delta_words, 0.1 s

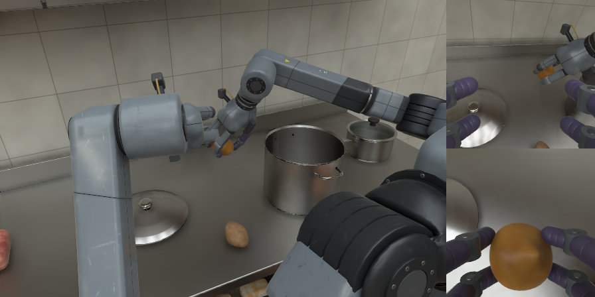R -14 509 897, -36 88 30, 71 5 70, 46, tips 23 -35 176, 22 30 175, -22 36 175, -22 -30 175. L -101 319 619, -4 48 87, 98 -13 12, 89, tips 22 55 176, 22 -54 176, -22 -54 176, -22 54 176. Camera 699, -1 50 86, 100 2 0

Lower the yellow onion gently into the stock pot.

R right 37 up 35 near 3 tipnear 1 cw 3 tipright 1 close 14t500515496i500482495m500479494r500518494 L left 4 down 25 away 43 tipnear 4 ccw 2 tipright 1 close 1t500500500i500500500m500500500r500500500
